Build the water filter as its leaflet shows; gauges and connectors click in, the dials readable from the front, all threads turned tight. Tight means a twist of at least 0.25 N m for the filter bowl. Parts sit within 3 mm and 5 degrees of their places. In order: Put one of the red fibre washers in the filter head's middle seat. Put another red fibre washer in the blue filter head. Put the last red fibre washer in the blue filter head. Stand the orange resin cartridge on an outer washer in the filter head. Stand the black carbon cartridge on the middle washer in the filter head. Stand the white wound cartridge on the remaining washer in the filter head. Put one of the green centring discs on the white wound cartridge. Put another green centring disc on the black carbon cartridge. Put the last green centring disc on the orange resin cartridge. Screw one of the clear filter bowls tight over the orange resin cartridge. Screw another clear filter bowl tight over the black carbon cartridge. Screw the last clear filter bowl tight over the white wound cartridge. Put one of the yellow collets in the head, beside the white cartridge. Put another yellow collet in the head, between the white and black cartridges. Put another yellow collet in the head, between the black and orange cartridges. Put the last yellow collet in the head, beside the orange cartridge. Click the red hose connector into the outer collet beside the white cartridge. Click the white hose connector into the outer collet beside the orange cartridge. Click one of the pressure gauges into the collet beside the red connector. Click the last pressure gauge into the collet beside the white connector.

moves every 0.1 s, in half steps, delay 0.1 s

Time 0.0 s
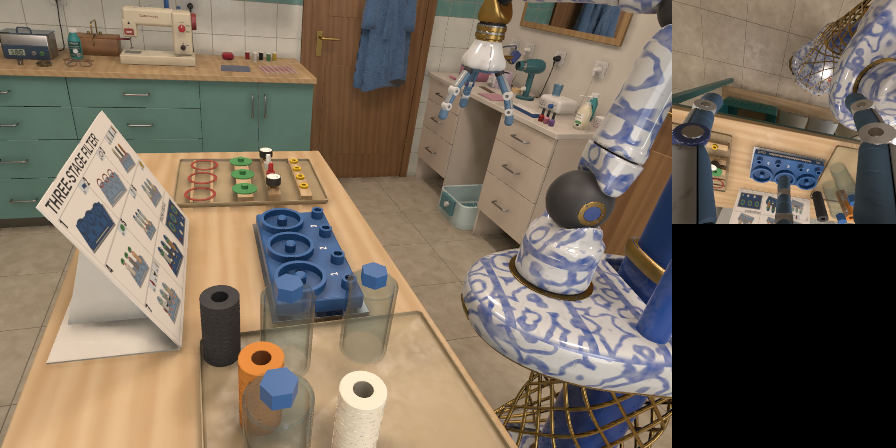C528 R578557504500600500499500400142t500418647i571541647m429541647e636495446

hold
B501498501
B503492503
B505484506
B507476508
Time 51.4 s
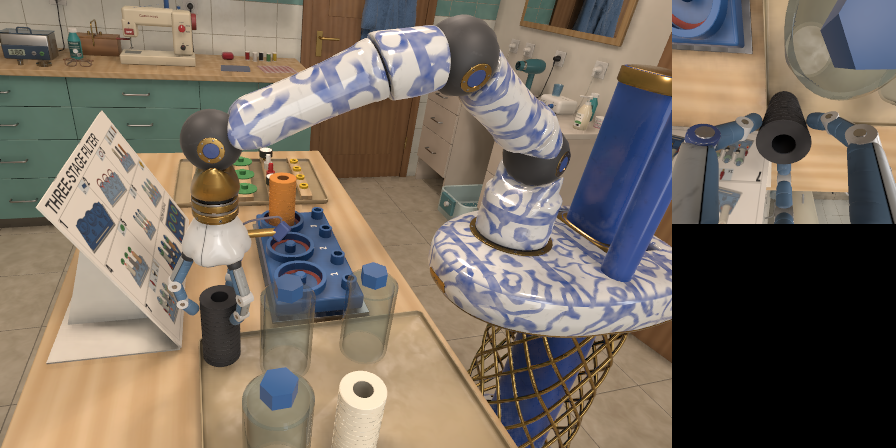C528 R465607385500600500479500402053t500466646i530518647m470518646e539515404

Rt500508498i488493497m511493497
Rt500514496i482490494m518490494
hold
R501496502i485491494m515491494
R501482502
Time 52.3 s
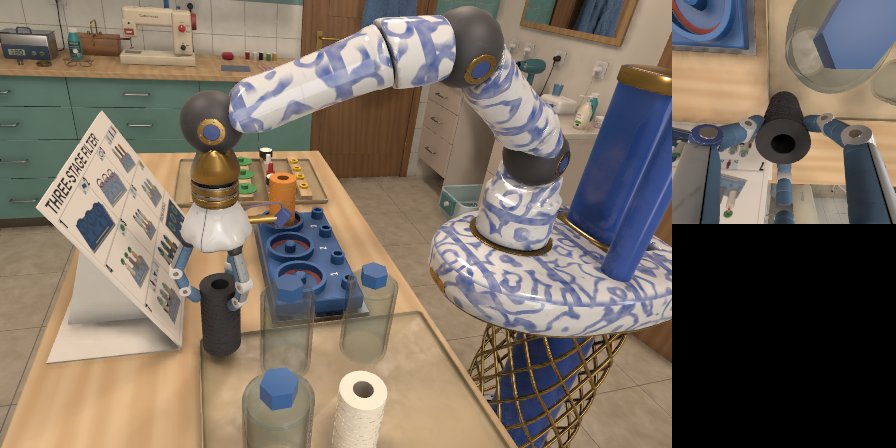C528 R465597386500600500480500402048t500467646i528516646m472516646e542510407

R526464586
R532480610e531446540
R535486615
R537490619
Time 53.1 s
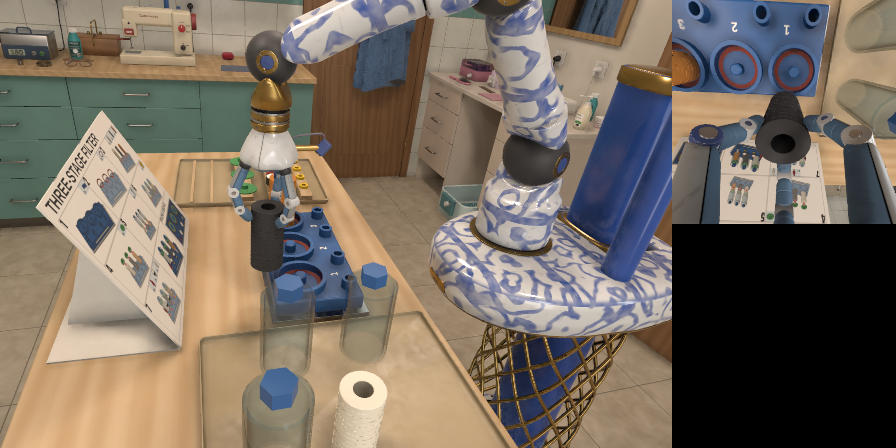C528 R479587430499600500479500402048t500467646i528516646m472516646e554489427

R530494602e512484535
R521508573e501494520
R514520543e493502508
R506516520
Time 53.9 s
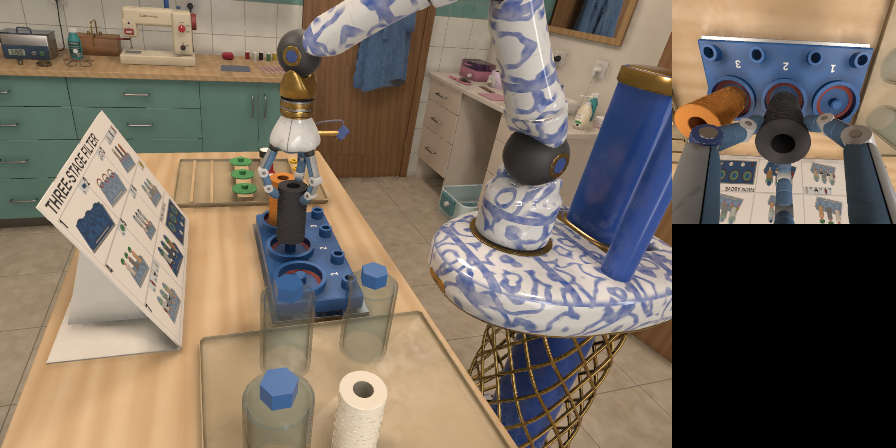C528 R485590450500600500479500402048t500467646i528516646m472516646e555488433

R501516502
R501534502
R499538503
R500528500
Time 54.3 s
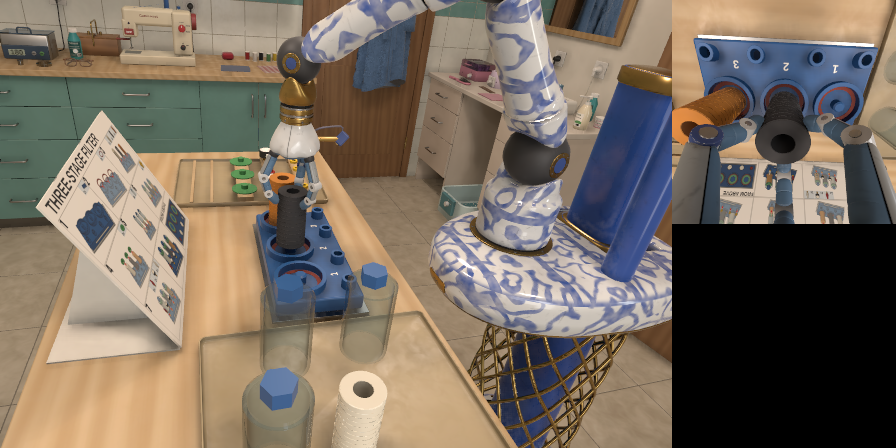C528 R485595451500600500479500402048t500467646i528516646m472516646e552489432

R502514499
R500504500
Ri486490494
hold
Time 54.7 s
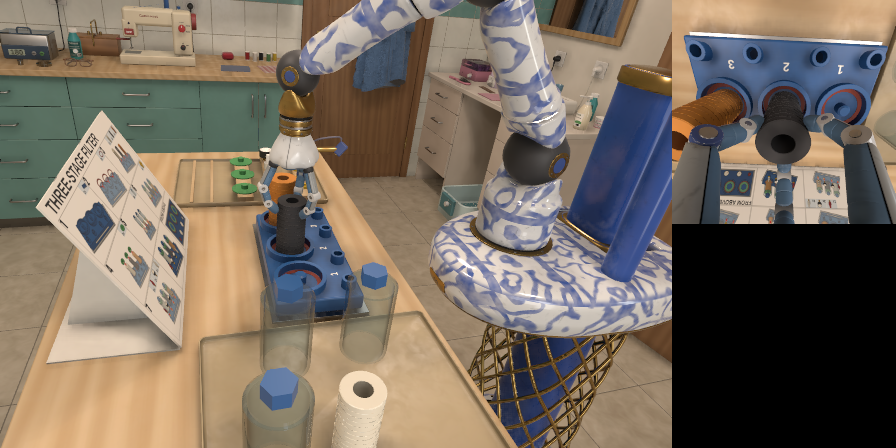C528 R485597451500600500479500402048t500467646i528516646m472516646e551490432

Rt500509497i489492496m511493496
Rt500503499i496498499m504497499
Rt500499500i500501500m499500500
Rt500499500i501501500m499501500
Rt500498500i501501500m498501500
Rt500498500i502501500m498501500
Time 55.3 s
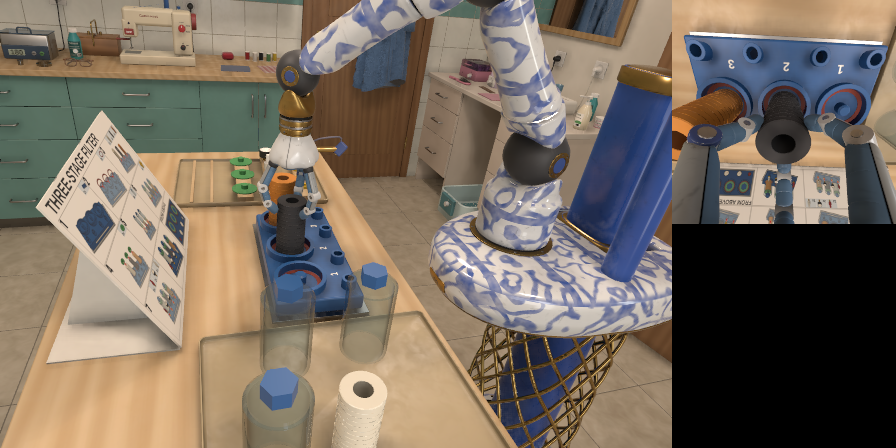C528 R485597451500600500479500402052t500466646i529517646m471517646e551490432

Rt500494500i505503500m495502500
Rt500492500i508504500m493504500
Rm493504500
hold
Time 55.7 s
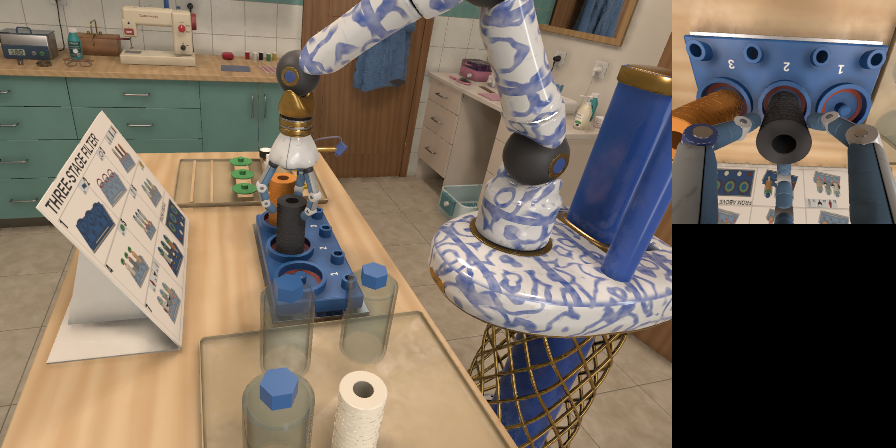C528 R485598451500600500479500402065t500459646i535521646m465520646e551490432

hold
hold
R500496500t500499501
R500480500m500500501
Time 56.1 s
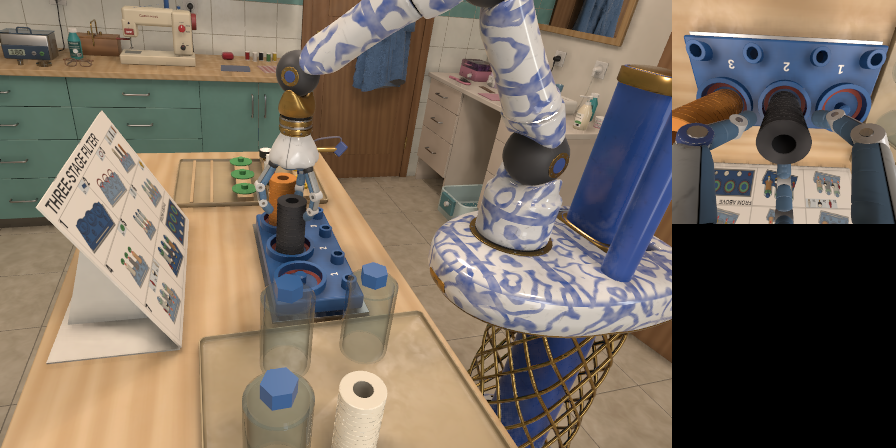C528 R485597451500600500479500402071t500457646i538522646m462522646e551490432

R501460497
R505448488500502500500
R510446472500506500500
R519464438499510498500
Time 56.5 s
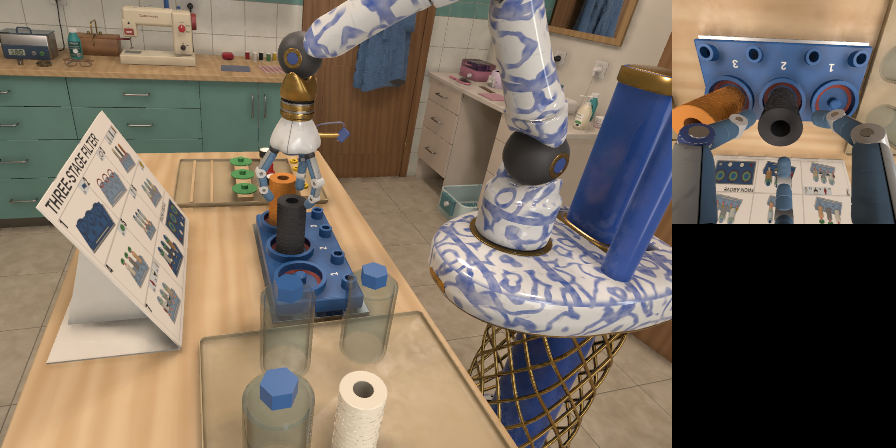C528 R486587448499600500477500403071t500456647i538522646m462522647e557486433

R528486405499512498500e537490471
R535498388500514500500
R537500383500516500500
R536498385499516498500
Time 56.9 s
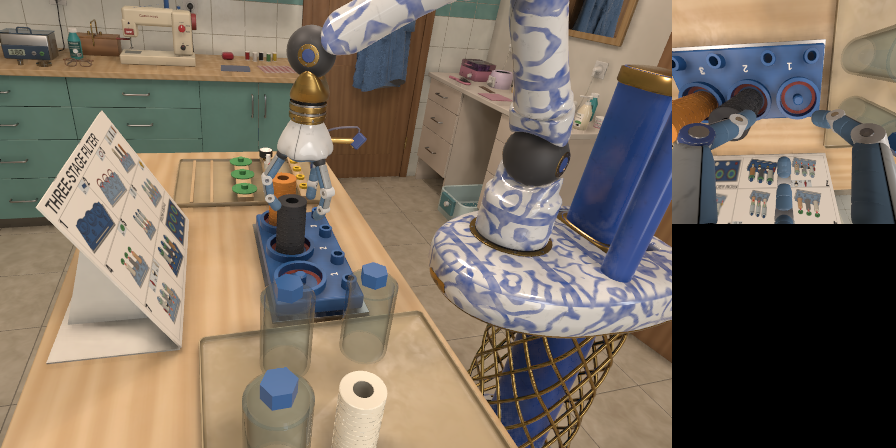C528 R493585425499600500467500406071t500456647i538522646m462522647e565484427

R537500383499516498500
R537500383500518500500
R535500384500520500500e521508459
R537500383499518498500e518512454
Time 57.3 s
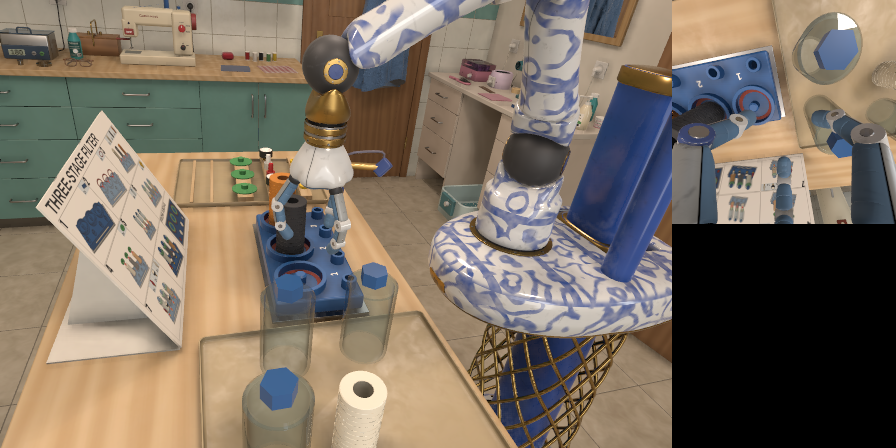C528 R500585400499600501454501411071t500456647i538522646m462522647e570485420

R535500384497518499500e517514455
R535502384497518499500
R534506386498516501500
R534514386498516501500
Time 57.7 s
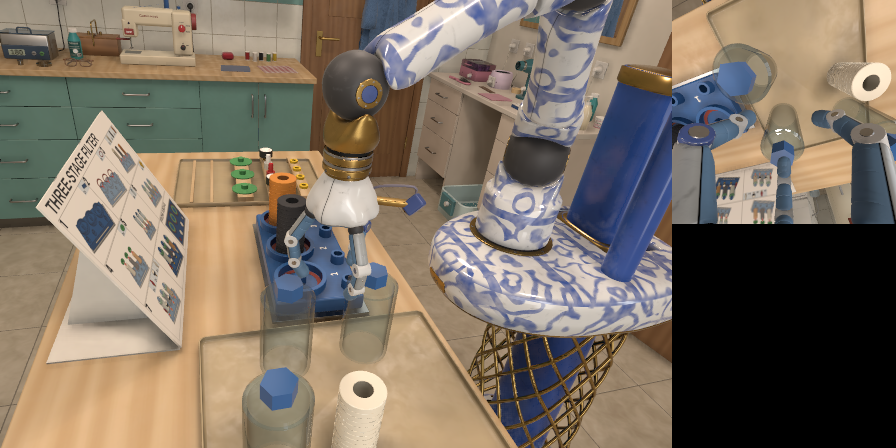C528 R508586375500600501443501418071t500456647i538522646m462522647e573489409

R536522385497516499500
R532526394497514499500
R528528405498510501500e508540443
R520532435498508501500
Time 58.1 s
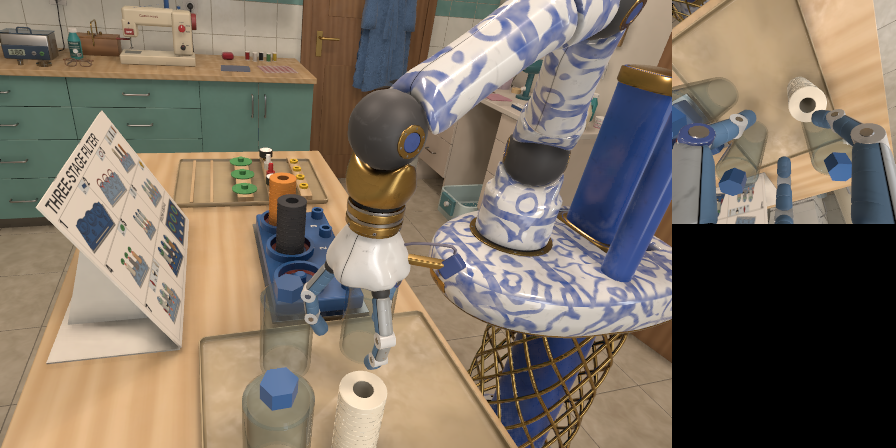C528 R515591352500600501435501424071t500456647i538522646m462522647e575497397

R511534465
R502522487
hold
hold
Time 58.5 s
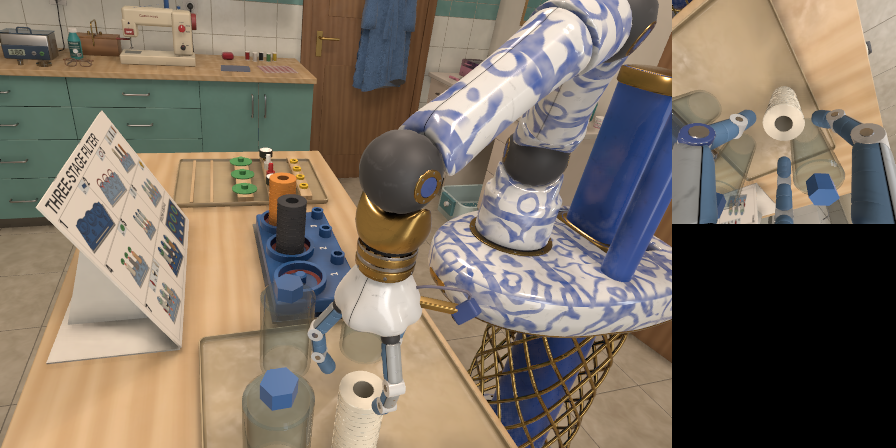C528 R516596347500600500433500426071t500456647i538522646m462522647e575500393

R498498501500500500500
hold
hold
R503524501
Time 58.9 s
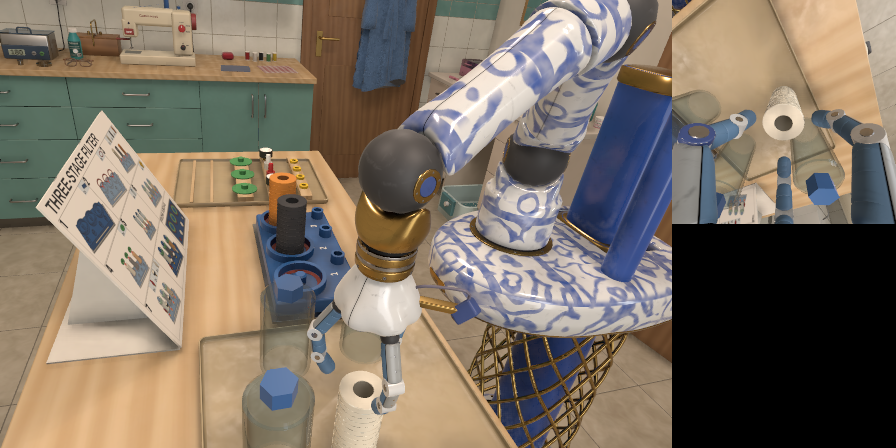C528 R516596347500600500433500426071t500456647i538522646m462522647e575500393

R503546501
R500550500
R501538502
R501522502
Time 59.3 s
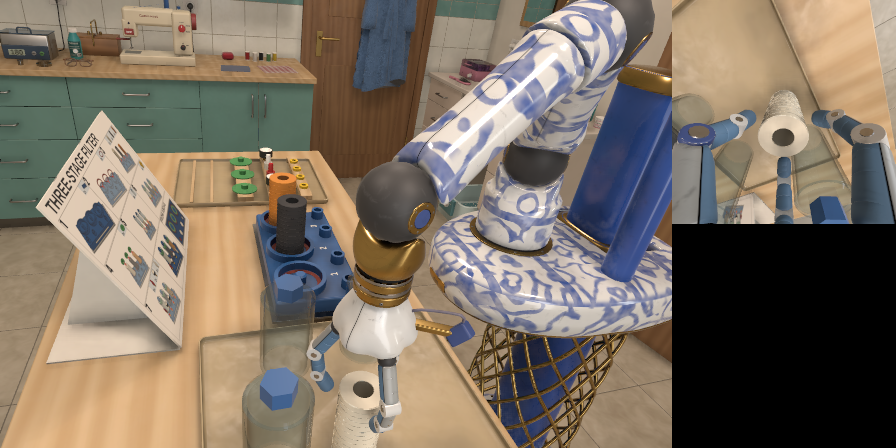C528 R517605347500600500433500426071t500456647i538522646m462522647e573503391

hold
hold
hold
Rt500506500i496497501m505497500
Rt500512500i491495501m510494500
